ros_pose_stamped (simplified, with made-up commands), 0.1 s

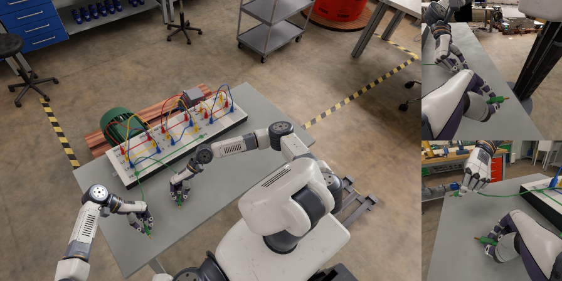R 432 70 13, -53 36 -77, 56 83 0, 1, tips 16 35 122, 16 58 124, 7 44 71, -10 40 63, -21 39 57. L 386 241 58, -64 5 -76, 7 100 0, 2, tips 16 -35 123, 16 -59 125, 7 -45 63, -10 -43 56, -22 -42 51. Base. Camera 10 239 1043, 47 -36 -81, -58 -81 2
right_pose: {position: {x: 0.4321, y: 0.0703, z: 0.0128}, orientation: {x: -0.274, y: -0.898, z: -0.102, w: 0.327}}
right_gripper: {position: 0.0005}
right_thumb: {thumb_x: 0.0157, thumb_y: 0.0354, thumb_z: 0.1224}
right_index: {index_x: 0.0160, index_y: 0.0582, index_z: 0.1236}
right_middle: {middle_x: 0.0067, middle_y: 0.0436, middle_z: 0.0712}
right_ring: {ring_x: -0.0097, ring_y: 0.0404, ring_z: 0.0631}
right_little: {little_x: -0.0209, little_y: 0.0390, little_z: 0.0570}
left_pose: {position: {x: 0.3863, y: 0.2414, z: 0.0580}, orientation: {x: -0.035, y: -0.939, z: -0.013, w: 0.343}}
left_gripper: {position: 0.0016}
left_thumb: {thumb_x: 0.0160, thumb_y: -0.0351, thumb_z: 0.1234}
left_index: {index_x: 0.0158, index_y: -0.0588, index_z: 0.1247}
left_middle: {middle_x: 0.0068, middle_y: -0.0447, middle_z: 0.0626}
left_ring: {ring_x: -0.0101, ring_y: -0.0433, ring_z: 0.0558}
left_little: {little_x: -0.0219, little_y: -0.0417, little_z: 0.0512}
base: {forward: 0.0000, left: 0.0000, turn_left: 0.000}

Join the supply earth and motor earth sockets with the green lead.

right_pose: {position: {x: 0.4321, y: 0.0708, z: 0.0169}, orientation: {x: -0.274, y: -0.898, z: -0.103, w: 0.327}}
right_gripper: {position: 0.0000}
right_thumb: {thumb_x: 0.0170, thumb_y: 0.0502, thumb_z: 0.1176}
right_index: {index_x: 0.0186, index_y: 0.0425, index_z: 0.1172}
right_middle: {middle_x: 0.0067, middle_y: 0.0436, middle_z: 0.0682}
right_ring: {ring_x: -0.0098, ring_y: 0.0404, ring_z: 0.0609}
right_little: {little_x: -0.0206, little_y: 0.0396, little_z: 0.0549}
left_pose: {position: {x: 0.3863, y: 0.2413, z: 0.0581}, orientation: {x: -0.035, y: -0.939, z: -0.013, w: 0.343}}
left_gripper: {position: 0.0000}
left_thumb: {thumb_x: 0.0172, thumb_y: -0.0439, thumb_z: 0.1205}
left_index: {index_x: 0.0168, index_y: -0.0497, index_z: 0.1217}
left_middle: {middle_x: 0.0068, middle_y: -0.0447, middle_z: 0.0625}
left_ring: {ring_x: -0.0104, ring_y: -0.0428, ring_z: 0.0560}
left_little: {little_x: -0.0214, little_y: -0.0412, little_z: 0.0515}
base: {forward: 0.0000, left: -0.0003, turn_left: 0.000}
